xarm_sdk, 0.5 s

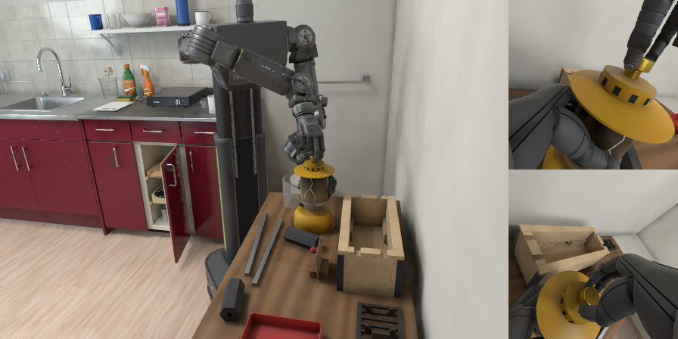R 591 3 222, 0 0 -100, 99 -11 0, 21, tips 13 24 104, 20 57 105, 5 58 105, -8 34 51, -18 34 46. L 588 6 120, 67 -57 -47, -65 -76 -1, 75, tips 13 4 104, 18 -83 105, 4 -83 105, -10 -80 102, -24 -79 90. Base. Camera 1563 -507 624, -88 30 -37, 34 94 -5
right.set_servo_cartesian([590.7, 3.4, 221.7, -179.8, 0.1, 83.6])
right.set_gripper_position(220)
right.move_thumb(13.4, 24.4, 103.8)
right.move_index(19.9, 57.3, 105.0)
right.move_middle(5.3, 58.5, 105.0)
right.move_ring(-8.3, 33.6, 51.0)
right.move_little(-17.5, 33.9, 45.7)
left.set_servo_cartesian([588.1, 6.4, 120.5, -179.0, -62.0, -41.3])
left.set_gripper_position(788)
left.move_thumb(13.3, 4.2, 104.4)
left.move_index(18.5, -83.3, 105.4)
left.move_middle(4.3, -82.9, 105.3)
left.move_ring(-10.0, -80.4, 102.2)
left.move_little(-23.6, -79.2, 89.8)
base.move(0.0, 0.0, 0.0)

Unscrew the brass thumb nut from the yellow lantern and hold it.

right.set_servo_cartesian([591.0, 2.1, 223.2, -179.5, -0.1, 144.3])
right.set_gripper_position(67)
right.move_thumb(13.5, 35.7, 100.7)
right.move_index(18.9, 49.4, 103.1)
right.move_middle(5.4, 50.6, 102.2)
right.move_ring(-8.3, 34.5, 48.2)
right.move_little(-17.9, 34.8, 43.1)
left.set_servo_cartesian([588.1, 6.1, 118.2, -179.4, -61.9, -40.9])
left.set_gripper_position(628)
left.move_thumb(10.8, -13.0, 106.4)
left.move_index(17.7, -74.4, 106.1)
left.move_middle(3.5, -77.9, 105.5)
left.move_ring(-10.2, -77.2, 102.6)
base.move(0.0, 0.3, 0.0)
